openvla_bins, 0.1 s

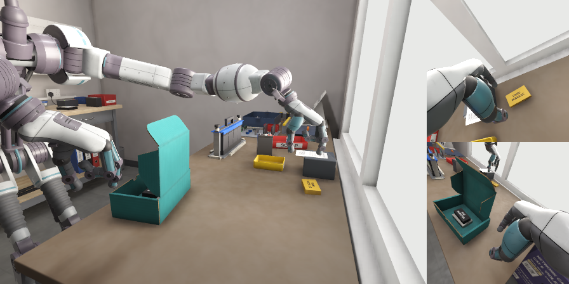R -250 83 504, -4 87 49, 98 -5 17, 31, tips 21 23 154, 22 93 155, 8 54 93. L 315 23 822, -2 96 26, -98 -8 21, 46, tips 21 -12 153, 21 -104 155, 9 -54 93. Base. Camera 364, 0 -97 -26

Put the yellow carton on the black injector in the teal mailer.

128 128 128 128 128 128 67 128 128 128 128 128 128 128 128 128 133 138 130 128 128 128 99 128 128 128 128 128 128 128 128 128 128 128 128
